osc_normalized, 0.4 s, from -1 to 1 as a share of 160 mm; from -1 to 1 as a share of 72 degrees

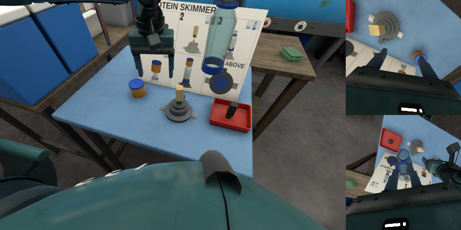R 484 -3 1102, 0 0 -100, -52 85 0, 29. L 467 164 898, 0 0 -100, -19 98 0, 84. Base. Head 14 51. Camera 103 19 1172, 61 15 -78, 24 -97 0

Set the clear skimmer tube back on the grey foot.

[-0.221, 0.409, -0.080, 0.001, -0.001, 0.245, 0.69, 0.153, 0.489, -0.129, -0.001, 0.002, -0.123, -0.79, 0.000, 0.000, 0.000, 0.000, 0.000]
